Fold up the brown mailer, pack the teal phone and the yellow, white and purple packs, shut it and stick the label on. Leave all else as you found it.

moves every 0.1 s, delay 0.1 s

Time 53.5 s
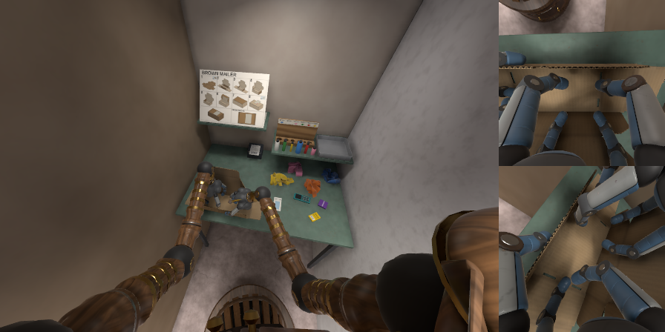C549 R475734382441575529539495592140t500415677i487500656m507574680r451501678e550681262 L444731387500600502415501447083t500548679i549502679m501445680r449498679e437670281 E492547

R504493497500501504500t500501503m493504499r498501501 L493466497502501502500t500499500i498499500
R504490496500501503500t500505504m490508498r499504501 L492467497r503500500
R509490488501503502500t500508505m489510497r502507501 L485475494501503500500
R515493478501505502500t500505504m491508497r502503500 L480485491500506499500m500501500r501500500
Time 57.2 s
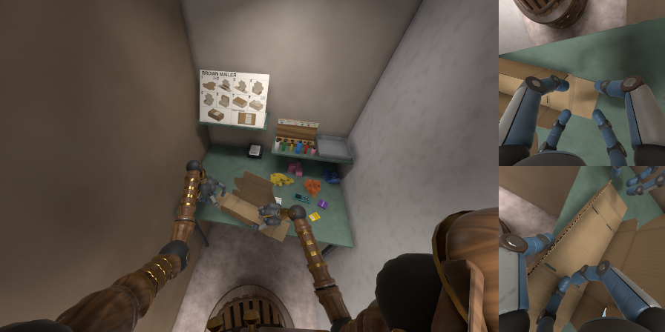C549 R516735360445576536551496586137t500422678i487500656m499579679r453501677e574680233 L447731386524597495411520458072t500546679i546500679m500454679r454500679e433667286 E492547

Rt500510500m499498500
Rt500502502m501496500r483497503
hold
hold
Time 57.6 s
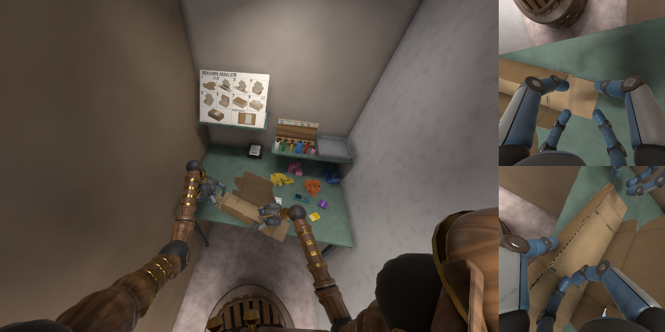C549 R516735360445575536550496586131t500427678i487500656m498579678r453501678e574680233 L447731386524597495411520458072t500546679i546500679m500454679r454500679e433667286 E492547

hold
hold
R499505497503498500500
R500505496505495499500
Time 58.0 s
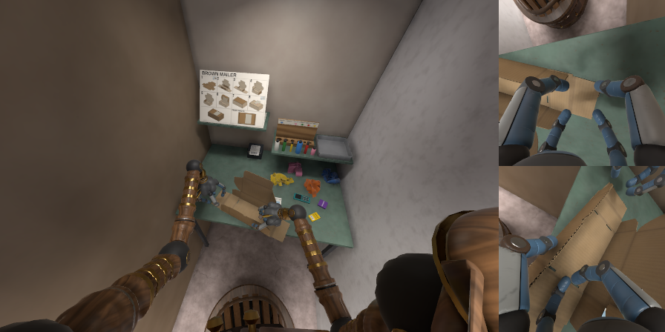C549 R516735360445575535550496587132t500426679i487500656m498578678r453500678e574680233 L447731386524597495411520458072t500546679i546500679m500454679r454500679e433667286 E492547

R501506495506494498500
R502506494506494498500t500488500m505497501r490500503
R503506494506493498500t500483500m508495502r486502503
R503505494506493498500t500482499m511492502r483502503
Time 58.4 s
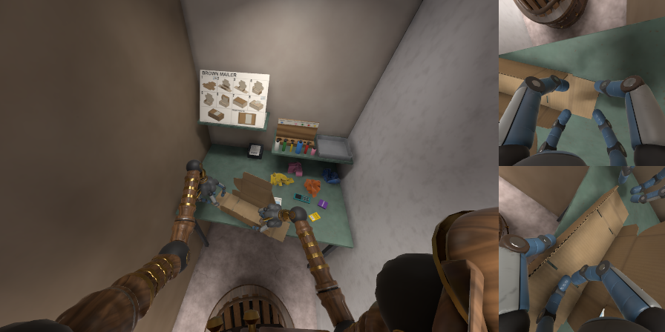C549 R517735359444575536542488590142t500419679i487500656m498580679r456499677e576680231 L447731386524597495411520458072t500546679i546500679m500454679r454500679e434667286 E492547

Rt500492498m510489501r483504503
Rt500506499m507487499r483504503
Rt500520500m502490499
R501503499
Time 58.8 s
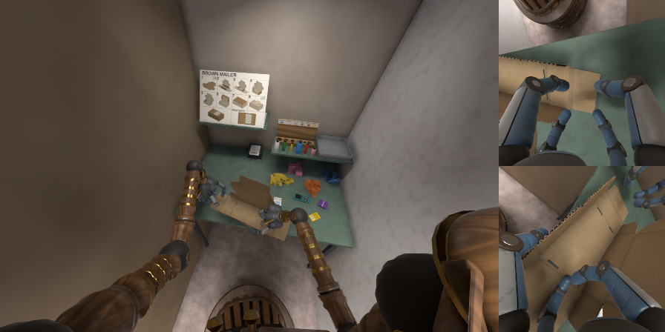C549 R517736358444574536539485591146t500411677i487500656m505577680r457500677e577679230 L447731386524597495411520458072t500546679i546500679m500454679r454500679e433667286 E492547

hold
Rt500503502m492501498r484499503
Rt500502503m488502497r483498503
Rt500501503m489503497r483497503
